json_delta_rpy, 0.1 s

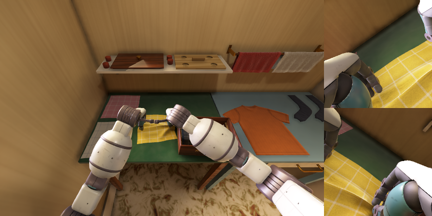R 659 -54 48, 2 -1 -100, 100 0 2, 0, tips 22 54 150, 30 70 153, 6 67 152. L 668 124 40, 2 1 -100, -100 1 -2, 37, tips 21 -29 153, 29 -86 155, 6 -87 154. Base. Head 0 46. Camera 187 0 683, 70 0 -72, 0 -100 0

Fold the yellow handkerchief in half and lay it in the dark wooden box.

{"left": {"position": {"x": -1.0, "y": -1.0, "z": -1.0}}}
